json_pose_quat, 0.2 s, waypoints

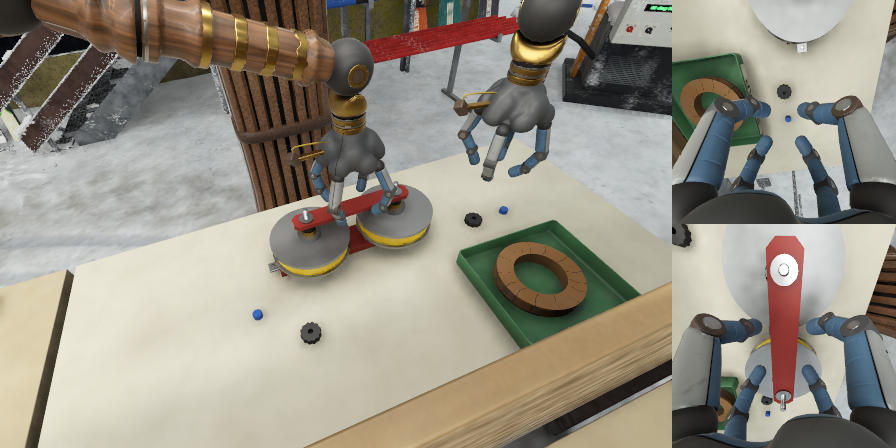R 530 2 135, 0 0 -100, -71 71 0, 90, tips 0 -55 179, 55 0 179, 0 55 179, -55 0 178. L 594 307 181, 0 0 -100, -82 -58 0, 59, tips 0 40 179, 39 0 179, 0 -39 179, -39 0 179. Base. Camera 1025 -192 627, -66 21 -73, 36 93 -6
{"right": {"position": [0.530, 0.002, 0.135], "rotation": [0.001, 0.383, -0.924, 0.000], "gripper": 0.090, "thumb": [0.000, -0.055, 0.179], "index": [0.055, 0.000, 0.179], "middle": [0.000, 0.055, 0.179], "ring": [-0.055, 0.000, 0.178]}, "left": {"position": [0.594, 0.307, 0.181], "rotation": [0.000, -0.887, 0.461, 0.003], "gripper": 0.059, "thumb": [0.000, 0.040, 0.179], "index": [0.039, 0.000, 0.179], "middle": [0.000, -0.039, 0.179], "ring": [-0.039, 0.000, 0.179]}, "base": [0.000, 0.000, 0.000]}

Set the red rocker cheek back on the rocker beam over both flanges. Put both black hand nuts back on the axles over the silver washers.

{"right": {"position": [0.536, -0.003, 0.162]}, "left": {"position": [0.593, 0.303, 0.138], "rotation": [0.000, -0.874, 0.486, 0.001], "thumb": [0.000, 0.039, 0.179], "index": [0.040, 0.000, 0.179]}}
